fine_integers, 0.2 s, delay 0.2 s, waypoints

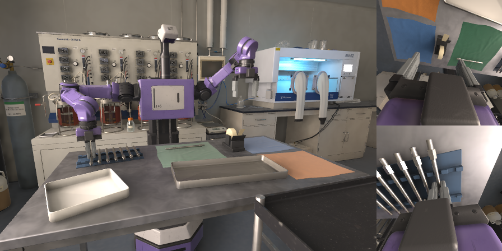R 430 -404 26, 0 0 -100, 12 -99 0, 9. L 509 292 281, 0 0 -100, 0 -100 0, 94. Base. Camera 1364 -243 330, -94 28 -20, 29 96 0
42990,-40430,2632,-31322,-1876,58,905,50908,29189,28127,-31415,-1,0,9400,0,0,0

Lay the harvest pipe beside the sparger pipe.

42990,-40430,5632,-31318,-1859,51,6,50952,29193,28108,-31411,7,-2,9400,18,0,-4
